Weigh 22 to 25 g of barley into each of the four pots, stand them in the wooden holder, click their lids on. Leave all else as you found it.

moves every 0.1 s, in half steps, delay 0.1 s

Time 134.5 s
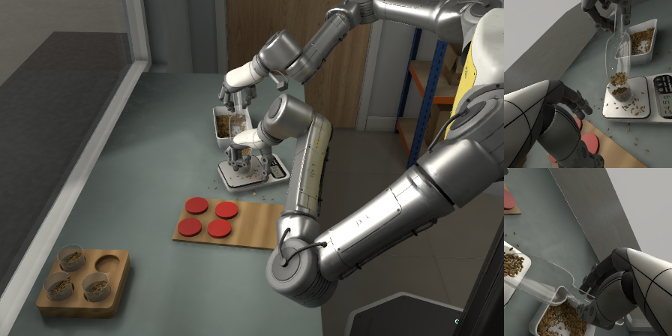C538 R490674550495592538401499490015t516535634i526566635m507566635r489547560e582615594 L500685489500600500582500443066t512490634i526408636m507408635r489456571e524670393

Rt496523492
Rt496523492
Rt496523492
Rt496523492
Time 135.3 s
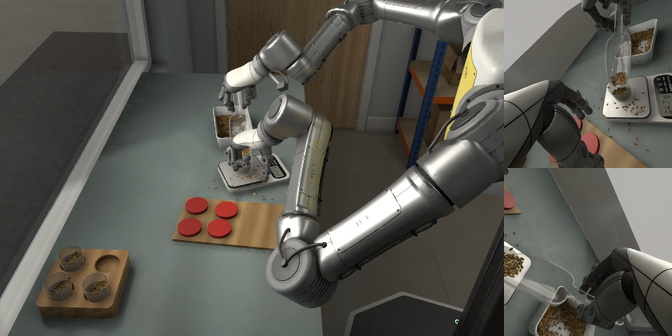C538 R491674550495592540401499490015t516535634i526566635m507566635r489547560e582615594 L500685489500600500582500443066t512490634i526408636m507408635r489456571e524670393

R503480475523500503500t495523492
R504476467527500502500t495523492
R505476465529500503500t495523492i498488495e456486465
R502494490506500500500t495523492
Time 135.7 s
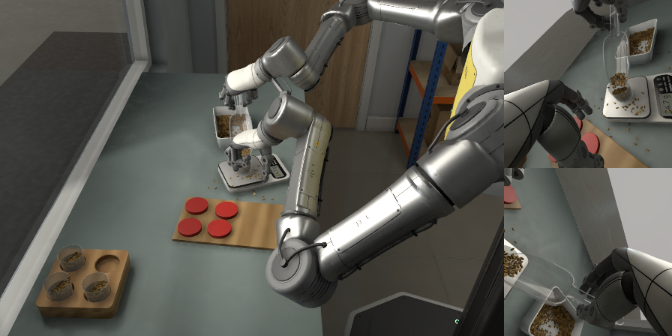C538 R491670545493584554401498489015t516535634i526566635m507566635r489547560e575614589 L500685489500600500582500443066t512490634i526408636m507408635r489456571e524670393

R499516523480500496500t495523492
R498526542465500495500t495523492
R499524540465500497500t495523492
R499514523477500499500t495523492
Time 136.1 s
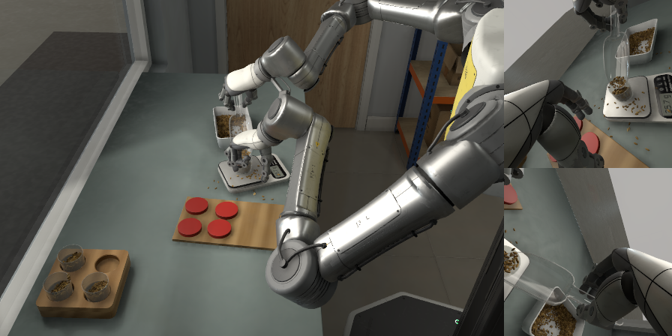C538 R491671546493586551401499489015t516535634i526566634m507566634r489547560e578614592 L500685488500600500582500443066t512490634i526408636m507408635r489456571e524670393

Rt495523492
R501498498t495523492
Rt495523492
Rt495523492
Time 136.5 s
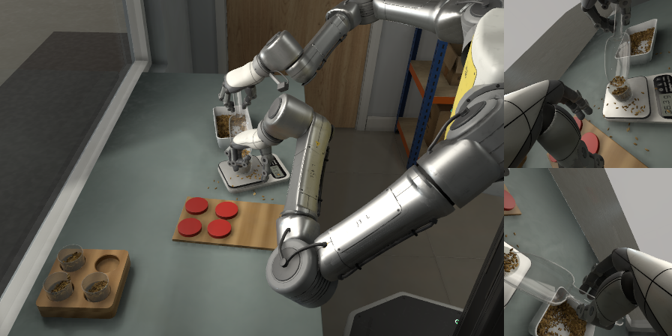C538 R490674550494592539401498489015t516535634i526566634m507566634r489547560e582615594 L500685489500600500582500443066t512490634i526408636m507408635r489456571e524670393

Rt495523492
Rt495523492i498488496
R502498507496500499500t495523492
R499496519490500498500t495523492
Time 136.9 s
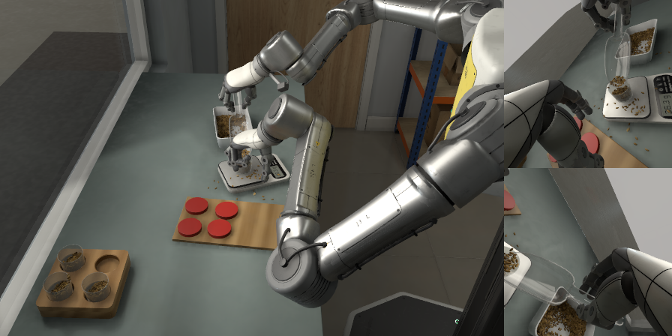C538 R490674550494592539401498489015t516535634i526566635m507566634r489547560e582615594 L500685489500600500582500443066t512490634i526408636m507408635r489456571e524670393

R496496542482500497500t495523492 L500498506
R492496568475502497500t495523492 L499500519
R490496591479500498500t495523492e540482524 L496502537
R487498604t495523492e535480520 L491502556
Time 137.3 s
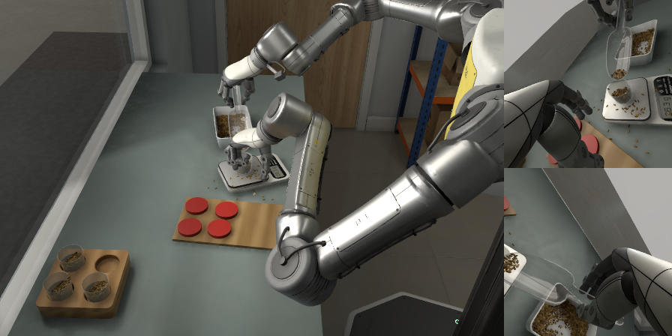C538 R490674556496595530401500490015t516535634i526566635m507566635r489547560e589613598 L500685490500600500582500443066t512490634i526408636m507408635r489456571e524670395

R485498608t495523492e525486514 L486502574
R485500608502502501500t495523492e518490509 L484504584
R486498606t495523492e509488506 L484502584502500501500
R486498600504500501500t495523492 L486502578
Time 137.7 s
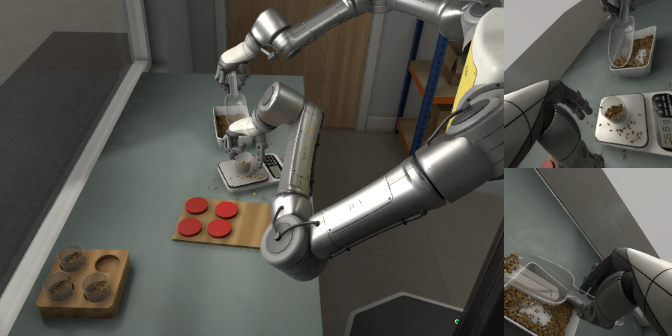C538 R486675582497597524401500490015t516535634i526566635m507566635r489547560e595609602 L496686506500600499582499443066t512490634i526408636m507408635r489456571e521668409

R488494584t495523492 L491506561
R492496557t495523492 L496512533
R496496531t495523492 L499514513
Rt494523492
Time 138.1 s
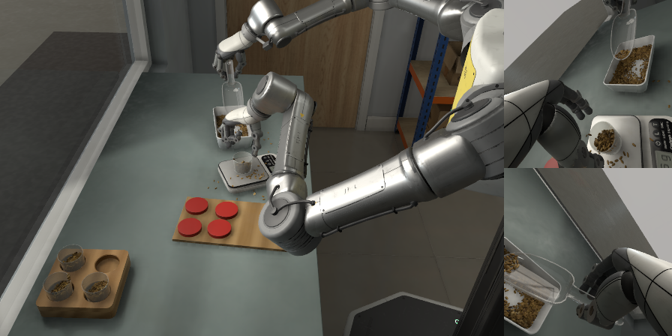C538 R483675600497597525401499490015t516535634i526566635m507566635r489547560e596608603 L494689520501600499582499443066t512490634i526408636m507408635r489456571e521666421

R503496499t494523492
Rt494523492
Rt494523492
Rt494523491
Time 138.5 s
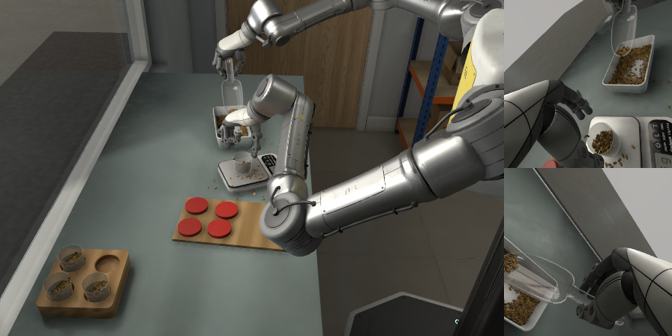C538 R483675602497597525401499490015t516535634i526566635m507566635r489547560e596608603 L494690520500600500582500443066t512490634i526408636m507408635r489456571e521667421

Rt494523491
R501496496504500500500t494523492 L501502496
R500492494511500500500t494523492 L501510496
R502488490516500502500t494523492 L501522498
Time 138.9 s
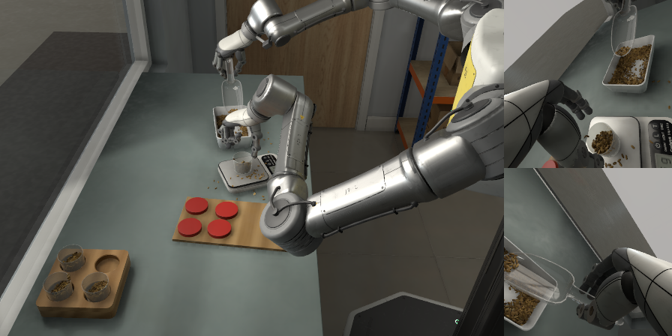C538 R483675602497596526401499490014t516535634i526566635m507566635r489547560e596608603 L494690520500600500582500443066t512490634i526408636m507408635r489456571e522667421

R503484486525500503500t494523492 L501534498502502501500
R504482484531500504500t494523492 L501536496
R503482482533500504500t494523492 L501530496
R502484479533500504500t494523491 L501522498t500498500i500502500m500503500
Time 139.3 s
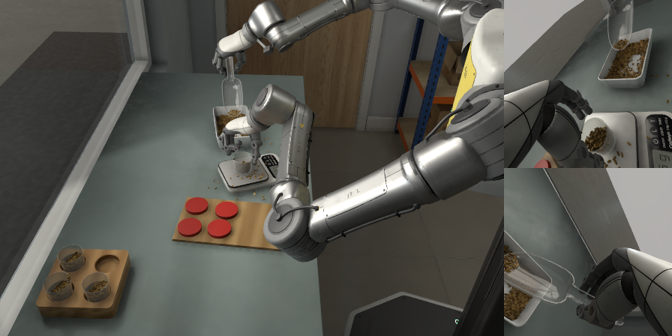C538 R483672601495590542401499490015t516535634i526566635m507566635r489547560e596608603 L494697520500600500582500442066t512490634i526408636m507408635r489456571e524670419

R503488477533500502500t494523491 Lt501496500i500504500m500505500e498498499
R503490475533500502500t494523492 Lt501496500m500505500
R504492474533500504500t494523492e475512486 Lt501496500i500504500m500505500
R503494475531500504500t494523492e475510486 L501498496t501496500i500505500m500505500
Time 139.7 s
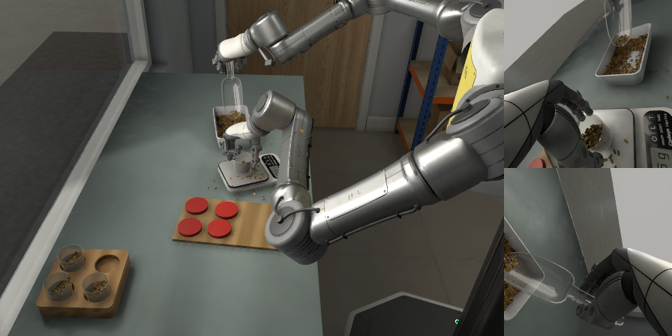C538 R483669598493579561401499490014t516535634i526566635m507566635r489547560e593611601 L494700520500600500582500443060t512488634i526411636m507411635r489456571e524670419

R504496478525500503500t494523492e475512486 Lt501496500i500505500m500505500
R502496484516500502500t494523492 Lt501496500i500505500m500505500
Rt494523491 Lt501496500i500506500m500505500
R501500496503500499500t494523491 Lt500501500i500506500m499500500
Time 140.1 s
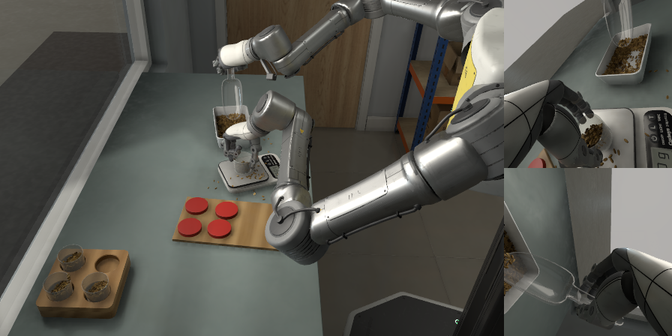C538 R484667594491564576401498489015t516535634i526566635m507566635r489547560e589612599 L494700520500600500582500443049t513483634i526417636m507418635r489456571e524670419

Rt494523492 Lt500498500i500501500m500501500
Rt494523492 Lt501492499i499502499m500503499r500500499
Rt494523492 Lt501486498i499504498m500506498r500500497
Rt494523492 Lt501486498i499506499m500506498
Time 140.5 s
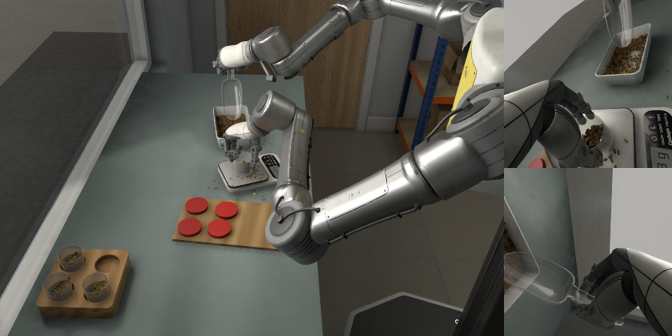C538 R484668594491564577401499489015t516535634i526566635m507566635r489547560e589613599 L494700520500600500582500443048t513483634i526419636m507419636r489456571e524670419

Rt494523491 Lt501486498i500508499m500507498r500500497
Rt494523491 Lt501487498r500500497
Rt494523492 Lt501487498r500500497
Rt494523492 Lt501487498i499507499r500500497
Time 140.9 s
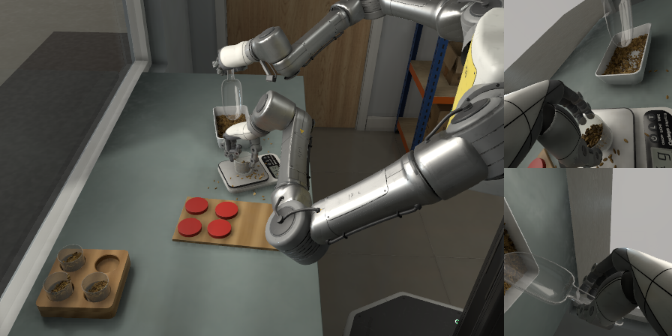C538 R484668594491564577401499489014t516535634i526566635m507566635r489547560e589612599 L494700520500600500582500443046t513482634i526420635m507420635r489456567e524670419

Rt494523492 Lt501487498r500499497
Rt494523492 Lt501487498r500499497
Rt493523491 L501492498t501487498r500499497
Rt493523491 L501478498t501487498r500499498
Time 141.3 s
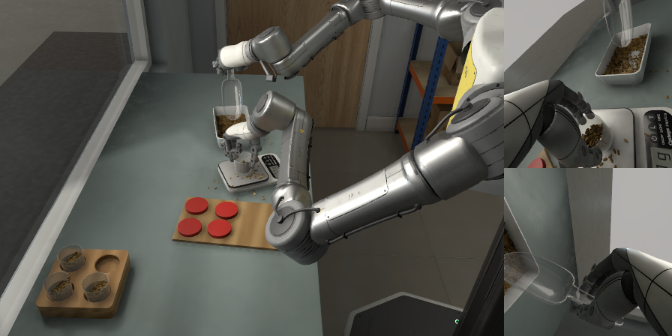C538 R484668594491564577401499489015t516535634i526566635m507566635r489547560e589612599 L494700520500600500582500443046t513482634i526420635m507420635r489455563e524670419

R502496501498500499500t493523491 L497458492500498500500t501487498
R500494511490500498500t493523492 L488438480500492500500t501487498r500498499
R498494521481500499500t493523492 L473436464500486500500t501487498
R498494532473500498500t493523492 L454456441500478500500t501487498
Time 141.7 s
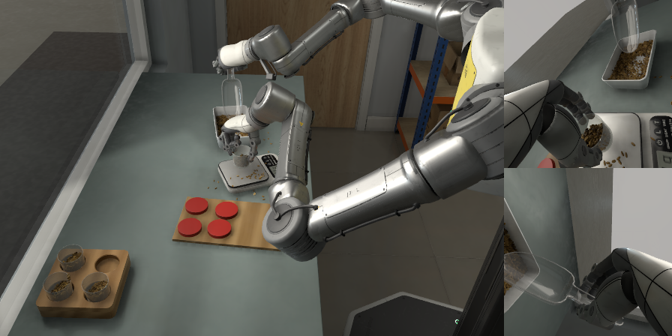C538 R484668594491565576401499489014t516535634i526566635m507566635r489547560e590612599 L493694519500600501583501444046t513482634i526420635m507420635r489454561e522668419

R496496537467500496500t493523492 L440480424498472499500t501487498e485492462
R493498534463498496500t493523491 L434492418498468499500t501487498e487494456
R491502522463496496500t493523491i499488496 L432496415500466500500t501487498e493496458
R488506504465496497500t493523491 L434498416500468500500t501487498e496496462
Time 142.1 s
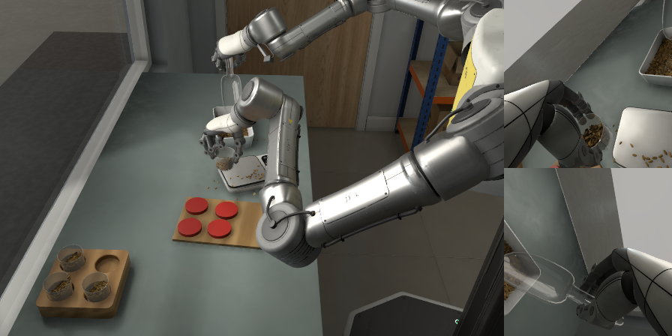C538 R482668602493582557401500489015t516535634i526566635m507566635r489547560e594609602 L480686504500600500593500462046t513482634i526420635m507420635r489453560e519666411

R484514476468494498500t493523492 L434498416500468500500t501487498e495494464
R477520444472490500500t493523492i497489497 L432496417500468500500t501487498
R471524420475486499500t493523492 L434498418497468501500t501487498
R468528412475486499500t493523492i498489496e462516476 L434498416497468501500t501487498
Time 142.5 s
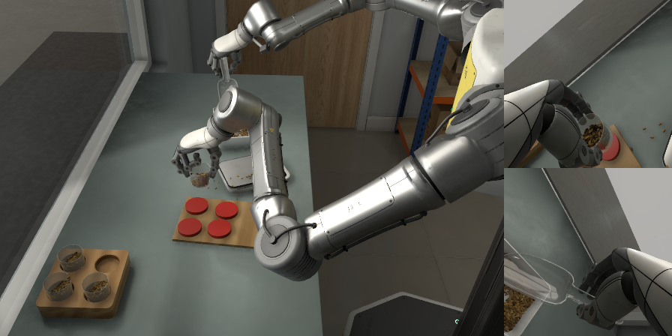C538 R478672597493593535401498484015t516535634i527566635m507566635r489547560e592608601 L466685486501600501599500486046t513482634i526420635m507420635r489453560e518665402

R470528408474486500500t493523492e458518475 L434496416499468502500t501487498
R470528407476486501500t493523492e457522472 L434496416500468500500t501487498
R470530408477488499500t493523491 L435496419500468500500t501487498
R470532408475488499500t493523491 L435496419499468502500t501487498
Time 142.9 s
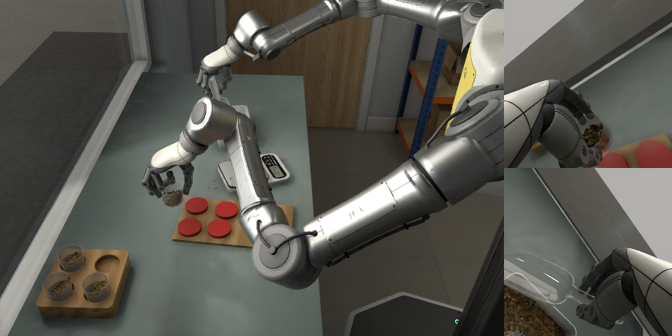C538 R471679577491598516403495474015t516535634i527566635m507566635r489547560e584612596 L451685468501600501599499510046t513482634i526420635m507420635r489453560e517663396

R470532407475488499500t493523491 L434498418497468501500t501487498e487478489
R470530407476486501500t493523492 L435496419497468501500t501487498e484474492
R472530407478486502500t493523492i497489496 L435496419499468502500t501487498e484474496
R477534407478488500500t493523492 L435496419499468502500t501487498e483474500
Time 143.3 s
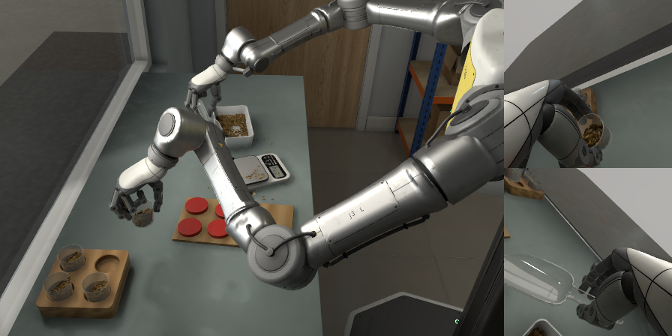C538 R464687556491600497406491466014t516535634i527566635m507566635r489547560e575618588 L436685450501600500594499534046t513482634i526420635m507420635r489453560e515659393

R487542413483492500500t494523492 L440500424499468502500t501487498
R503554426489496500500t494523492 L447512434499472502500t501487498
R515558446494498500500t494523492 L462522450499480502500t501487498
R519546462497498501500t494523492 L484528476t501487498
